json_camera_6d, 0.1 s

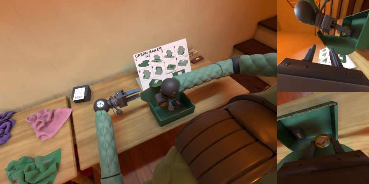R 151 65 928, -1 43 90, -92 35 -17, 53. L -5 6 855, 92 -35 18, 4 54 84, 46. Base. Camera 1659, -11 -66 -75
{"right": {"position": [0.151, 0.065, 0.928], "rotation": [0.391, 0.832, -0.393, -0.920, 0.351, -0.174], "gripper": 0.053}, "left": {"position": [-0.005, 0.006, 0.855], "rotation": [0.387, 0.767, -0.513, 0.044, 0.540, 0.840], "gripper": 0.046}, "base": [0.000, 0.000, 0.000]}

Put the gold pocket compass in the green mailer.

{"right": {"position": [0.150, 0.083, 0.966], "rotation": [0.394, 0.829, -0.397, -0.919, 0.350, -0.180], "gripper": 0.047}, "left": {"position": [-0.004, 0.005, 0.854], "rotation": [0.387, 0.767, -0.512, 0.040, 0.541, 0.840], "gripper": 0.046}, "base": [0.000, 0.000, 0.000]}
